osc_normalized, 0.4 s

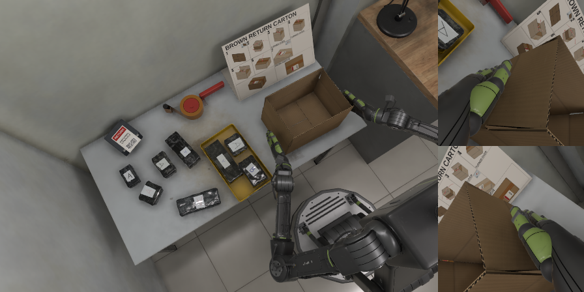R 486 -106 164, 38 90 -20, 78 -43 -45, 30, tips 55 104 74, 27 144 97, 5 153 102, -18 145 97, -40 123 85. L 486 126 164, 32 -93 -21, -80 -38 47, 29, tips 56 -104 74, 26 -141 100, 4 -153 102, -17 -142 102, -40 -123 85. Base. Camera 225 518 1482, 28 -9 -96, -50 -87 -6

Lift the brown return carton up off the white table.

[-0.124, 0.089, -0.228, -0.027, -0.495, 0.007, 0.38, 0.000, 0.000, 0.000, 0.000, 0.000, 0.000, 0.000, 0.000, 0.000, 0.000, 0.000, 0.000, 0.000, 0.000, 0.000, -0.132, -0.086, -0.215, -0.005, -0.497, -0.007, 0.40, 0.000, 0.000, 0.000, 0.000, 0.000, 0.000, 0.000, 0.000, 0.000, 0.000, 0.000, 0.000, 0.000, 0.000, 0.000, 0.000, 0.000, 0.000]
